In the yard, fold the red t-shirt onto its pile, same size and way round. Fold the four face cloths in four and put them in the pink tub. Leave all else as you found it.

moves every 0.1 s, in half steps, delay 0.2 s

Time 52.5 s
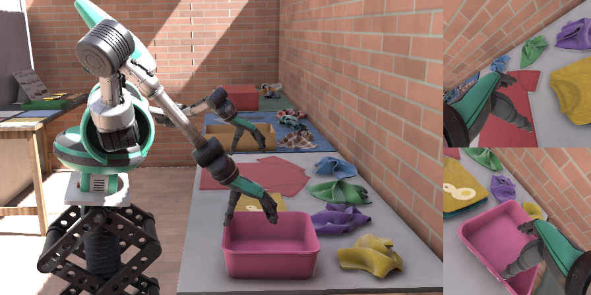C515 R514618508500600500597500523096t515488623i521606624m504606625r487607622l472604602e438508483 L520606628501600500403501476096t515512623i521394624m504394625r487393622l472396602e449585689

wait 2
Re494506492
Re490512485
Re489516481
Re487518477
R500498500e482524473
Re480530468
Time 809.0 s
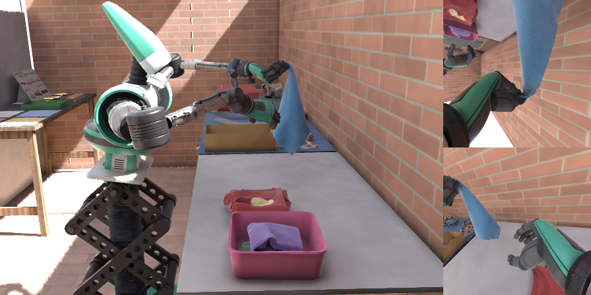C515 R532575614503564577600491504040t515519624i521575625m504575625r488575622l472577609e453557511 L559536684586453479484436575000t517456624i523446627m505451625r488453621l472452609e441540755

L494502492501506497500e503518505
L494504492501506497500e504520505
L496504491501506497500e505526506
L496506491e507528505
L497508493501504497500e505530506
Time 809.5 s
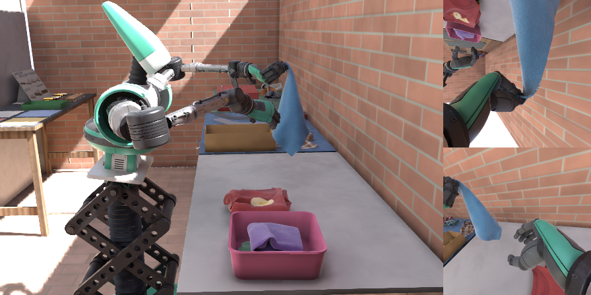C515 R532575614503564577600491504040t515519624i521575625m504575625r488575622l472577609e453557511 L558536682584452475486436576000t517456624i523446627m505451625r488453621l472452609e442543756

L494508492503506496500e505532506
L495508494e508528503
L497508495501504497500e506528504
L497508495e508526503
L497508495501502497500e506526504
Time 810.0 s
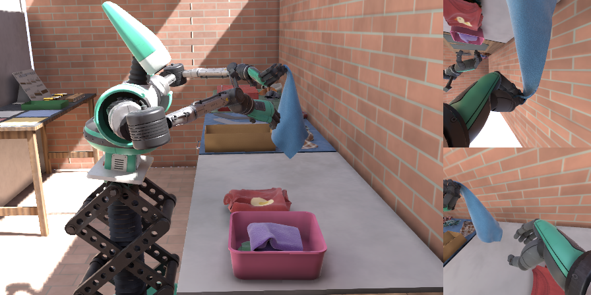C515 R532575614503564577600491504040t515519624i521575625m504575625r488575622l472577609e453557511 L557538680582451471488435575000t517456624i523446627m505451625r488453621l472452609e444551758

Re498502501 L497506495501502497500e504524503
Re501502502 L498508496e504522500
L499506498501502497500e502518499
L498508496e502518499
L498506496e502518499
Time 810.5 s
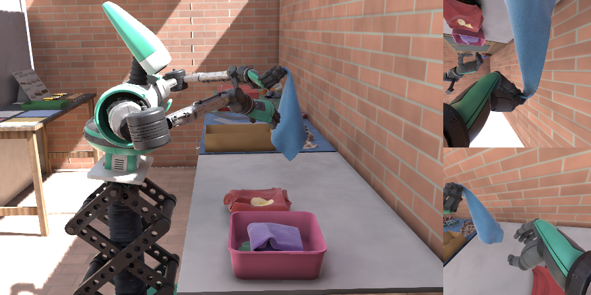C515 R532575614503564577600491504040t515519624i521575625m504575625r488575622l472577609e453557511 L556541679581449469488435575000t517456624i523446627m505451625r488453621l472452609e445557758

L498508496e504518498
L499508498e504516498
L499508498501500497500e504514498
L499508498e504514498
L502508499
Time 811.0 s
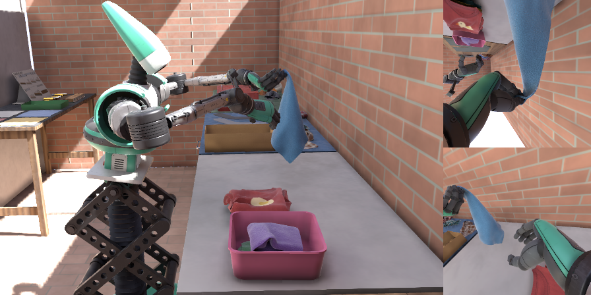C515 R532575614503564577600491504040t515519624i521575625m504575625r488575622l472577609e453557511 L556543678580449469488435575000t517456624i523446627m505451625r488453621l472452609e445561758

L502506499
L500504500
L498506501501500497500
L500506500
L500506500e502512499
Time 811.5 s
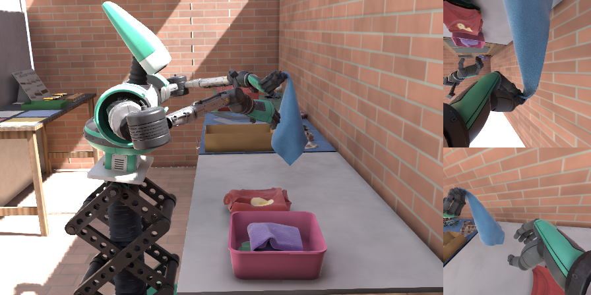C515 R532575614503564577600491504040t515519624i521575625m504575625r488575622l472577609e453557511 L557545678580448468487435575000t517456624i523446627m505451625r488453621l472452609e446563758

hold
L500502500
hold
hold
L500500500
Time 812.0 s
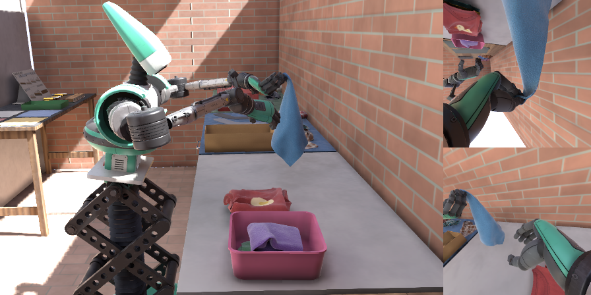C515 R532575614503564577600491504040t515519624i521575625m504575625r488575622l472577609e453557511 L557546678579448468486435574000t517456624i523446627m505451625r488453621l472452609e446565758

hold
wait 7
L498498501506502499500
L497496504513504500500
L498494505522506500500
L498492505527506500500
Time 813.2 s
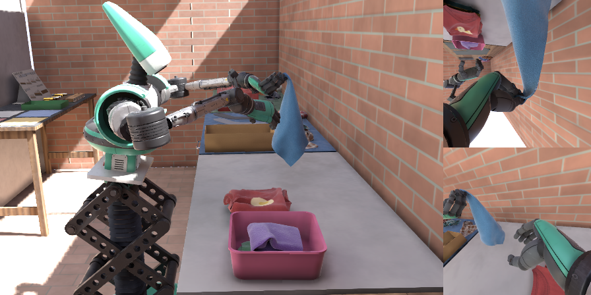C515 R532575614503564577600491504040t515519624i521575625m504575625r488575622l472577609e453557511 L557546678579448466487432573000t517456624i523446627m505451625r488453621l472452609e446565758

L498492505530506501500
L495492504530508501500
L495492504531508500500
L498492505531508500500
L498492505531508500500
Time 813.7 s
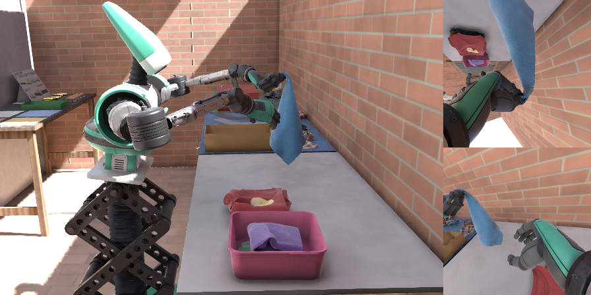C515 R532575614503564577600491504040t515519624i521575625m504575625r488575622l472577609e453557511 L556545679576459450491417555000t517456624i523447627m505451625r488453621l472452609e446563758

L497492504531508500500
L497490504531508500500
L497492504531506500500
L497492504531506500500
L497492504532508502500
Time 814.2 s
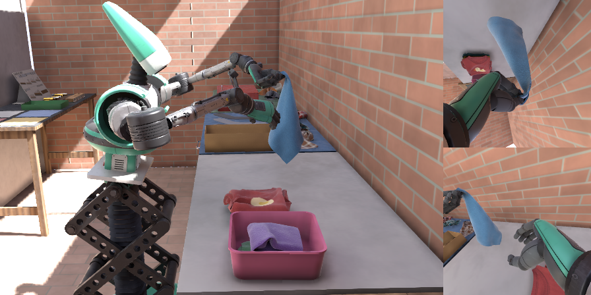C515 R532575614503564577600491504040t515519624i521575625m504575625r488575622l472577609e453557511 L555543680572476435494405529000t517456624i522447627m505451625r488453621l472452609e450561756

L497490504532508502500
L497490504530508501500
L497490504531508500500
L496492502531508500500
L498490501531506500500
